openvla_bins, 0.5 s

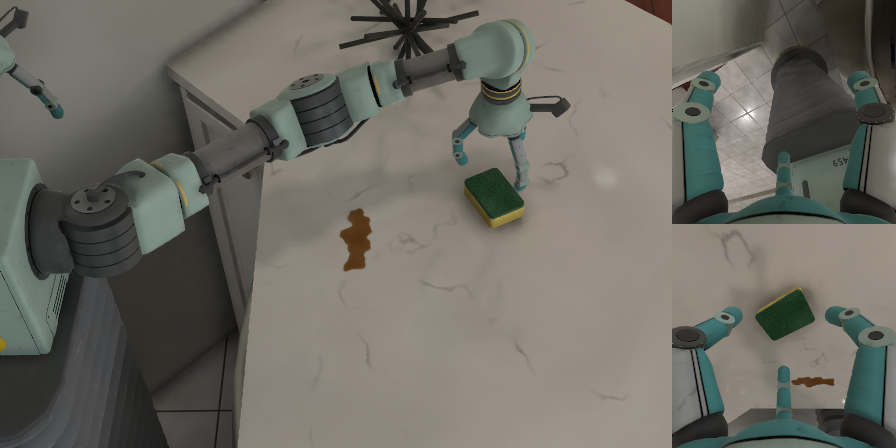R 262 -105 1784, 11 61 78, -58 68 -45, 102, tips 0 -59 147, 51 29 147, -51 29 147. L -501 -168 1682, 7 65 76, 100 -2 -7, 142, tips 0 82 147, 71 -41 147, -71 -41 147. Camera 1424, -7 -64 -76

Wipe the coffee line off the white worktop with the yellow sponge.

128 140 139 128 127 126 184 128 128 128 128 128 128 128 128 128 128 128 128 128 128 128 255 128 128 128 128 128 128 128 128 128
